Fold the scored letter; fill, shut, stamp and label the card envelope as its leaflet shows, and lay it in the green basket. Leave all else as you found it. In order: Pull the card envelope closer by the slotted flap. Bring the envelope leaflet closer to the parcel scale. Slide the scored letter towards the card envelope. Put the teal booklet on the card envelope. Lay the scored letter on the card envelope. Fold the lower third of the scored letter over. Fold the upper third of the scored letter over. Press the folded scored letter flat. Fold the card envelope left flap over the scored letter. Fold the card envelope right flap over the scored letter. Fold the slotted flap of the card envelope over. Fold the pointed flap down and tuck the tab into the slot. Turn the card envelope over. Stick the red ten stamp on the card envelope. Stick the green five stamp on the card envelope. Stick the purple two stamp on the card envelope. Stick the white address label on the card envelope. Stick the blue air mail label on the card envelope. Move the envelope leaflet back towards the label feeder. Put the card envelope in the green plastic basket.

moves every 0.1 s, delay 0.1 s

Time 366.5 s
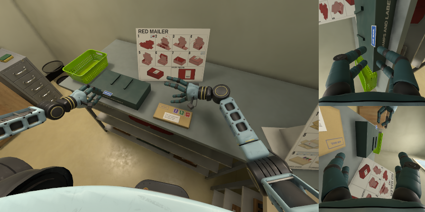C554 R514616357410527535472404503112t519433631i519566631m481566631r481434631e579605263 L415627363536547581482588457022t519519631i519481631m481481631r481519631e375562256 E510554

hold
hold
hold
R502500499
R503500499
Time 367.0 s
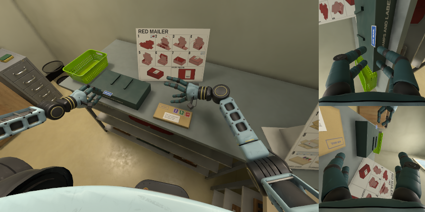C554 R514616357411528535472404503112t519433631i519566631m481566631r481434631e579605263 L415628363536547581482588457022t519519631i519481631m481481631r481519631e375562256 E510554

hold
hold
hold
Re499500500 L503506506e503508508
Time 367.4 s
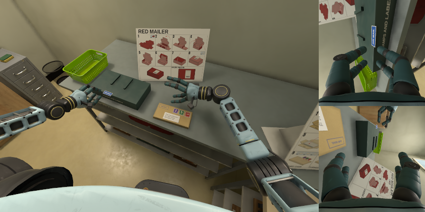C554 R514617357411528535472404503112t519433631i519566631m481566631r481434631e579605263 L415628363536547581482588457022t519519631i519481631m481481631r481519631e375562256 E510554

L506512513e505514513
L508513515e506516517
L507511512e506513514
L505506507
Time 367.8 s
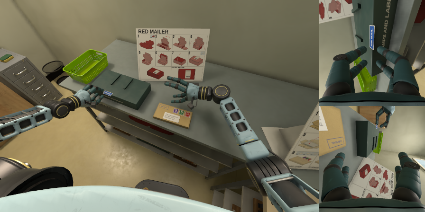C554 R514617357411528535471404503112t519433631i519566631m481566631r481434631e579605262 L417632368536546581482589457022t519519631i519481631m481481631r481519631e377566261 E510554

hold
hold
hold
hold
hold
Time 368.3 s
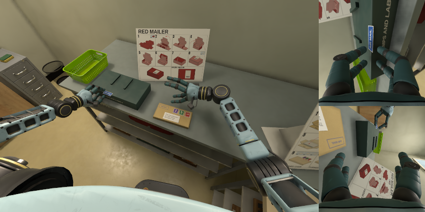C554 R514617357411528535472404503112t519433631i519566631m481566631r481434631e579605263 L417633369536547581482588457022t519519631i519481631m481481631r481519631e377567262 E510554

Lt500495500i500504500m500505500r500495500
L501498498
Lt500495500i500504500r500495500
Lt500495500i500504500m500505500r500495500
Lt500495500i500504500m500505500r500495500
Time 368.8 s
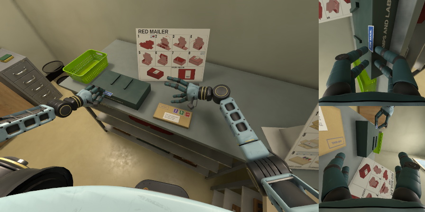C554 R514617357411528535472404503112t519433631i519566631m481566631r481434631e579605263 L417633369536547581482588457011t519513631i519486631m481486631r481513631e377567262 E510554

Lt500495500i500504500r500495500
Lt500495500i500504500m500505500r500495500
L502499499t500495500i500504500m500505500r500495500
L504496499t500496500i500504500m500505500r500495500e502511494
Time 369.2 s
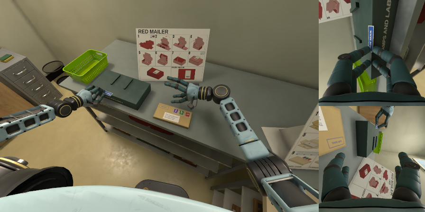C554 R514617357411528535472404503112t519433631i519566631m481566631r481434631e579605263 L417633369536547581482588457001t519507631i519490631m481492631r481507631e377567262 E510554

L505491499t500499500i500501500m500501500r500499500e503518487
L506484498t500495497i500504498m500505497r500494497e503521482
L506478497t500491495i500509496m500510495r500489494e503518482
L506474495501500500500t500490495i500512494m500512494r500486493e501511482
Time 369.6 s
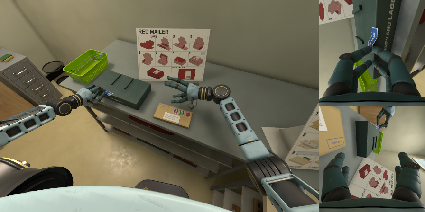C554 R514617357411528535472404503112t519433631i519566631m481566631r481434631e579605263 L419628369536547580481588457000t519505630i519492630m481494630r481506631e378573257 E510554

L505473491t500493497
L499476482
L493480475
L493488479
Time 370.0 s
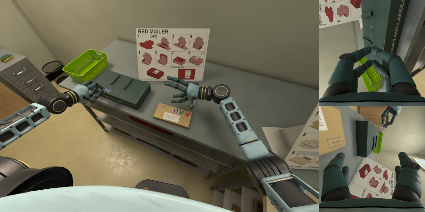C554 R514617357411527535472404503112t519433631i519566631m481566631r481434631e579605263 L418620364536547581481588457000t519505630i519493630m481494630r481506631e377573249 E510554

hold
L500497496
hold
L501499499
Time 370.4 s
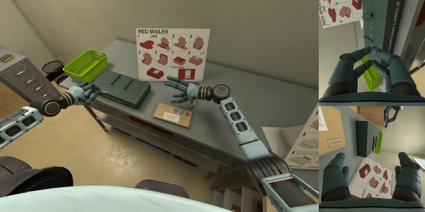C554 R514617357411528535472404503112t519433631i519566631m481566631r481434631e579605263 L417619361536547581481588457000t519505630i519493630m481494630r481506631e377572246 E510554

hold
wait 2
L502499499
hold
hold
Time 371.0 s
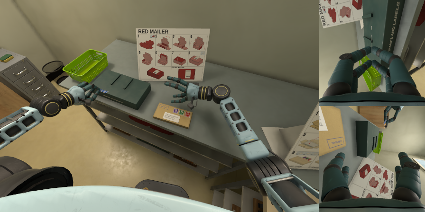C554 R514617357411528535472404503112t519433631i519566631m481566631r481434631e579605263 L418619361536547581481588457000t519505630i519493630m481494630r481506631e377572246 E510554

hold
R508499495 L521499496501500502500t500496498i500509496m500508496r500491496e509523496
R514498492500501500500 L541499494501499504500t500499500i500503499m500503499r500497499
R513499492 L557498493502499505500t500501500i500499500m500499500r500501500
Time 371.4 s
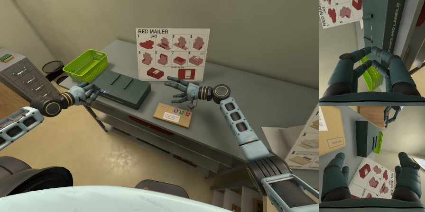C554 R515616357411528535471404503112t519433631i519566631m481566631r481434631e581605261 L421619360536547581480588458000t519505630i519493630m481494630r481506631e380579244 E510554

R508498495 L562496494502498505500t500503500i500497500m500497500r500503500
L562497494503499505500t500505500i500495500m500495500r500505500
L561497494503499505500t500512500i500490500m500491500r500509500
L561497494503499505500t500512500i500494501
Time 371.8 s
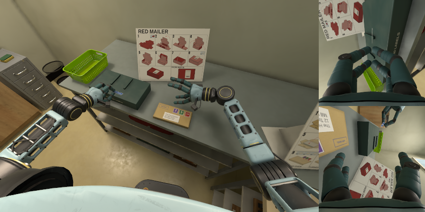C554 R518616355411528536471404503112t519433631i519566631m481566631r481434631e581605260 L442619359531547583476588459004t519509631i519489630m481490631r481510631e393598245 E510554

L561497493502499505500t500510500i500496501
L561497493502499505500t500506500r500503500
L561497493502499505500
L561499493502499504500
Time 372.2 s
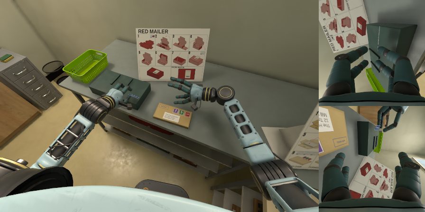C554 R518616355411528536471404503112t519433631i519566631m481566631r481434631e581605260 L463618357527547584471587461022t519521631i519483631m481484631r481516631e409611249 E510554

L560502493502499504500t500499501
L559508493502499504500t500498501
L557514493502500505500t500497501
L550524494502500504500t500497500
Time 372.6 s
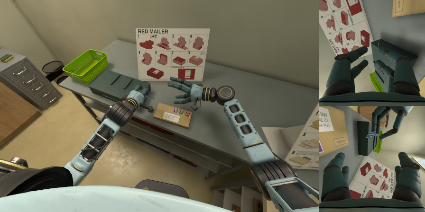C554 R518616355411528536472404503112t519433631i519566631m481566631r481434631e581605260 L484620355523546586467586462021t519521631i519483631m481483631r481517631e427617251 E510554

L540531495502500503500t500497500
L525525496
L511514497t500498500
hold
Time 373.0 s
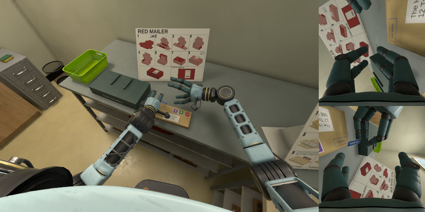C554 R518616355411528536472404503112t519433631i519566631m481566631r481434631e581605260 L497629354521545587464586464018t519517632i519483631m481483631r481517631e436619249 E510554

Lt500499499
hold
hold
hold
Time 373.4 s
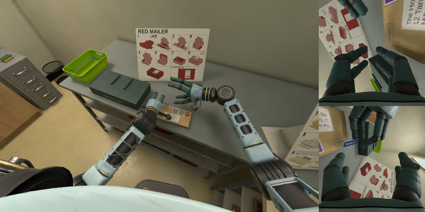C554 R518616355411528536472404503112t519433631i519566631m481566631r481434631e581605260 L497629353521545587464586464017t519516631i519483631m481483631r481517631e436619249 E510554

R499499498 Lt500501500
L498500500
hold
hold
Lt500500501
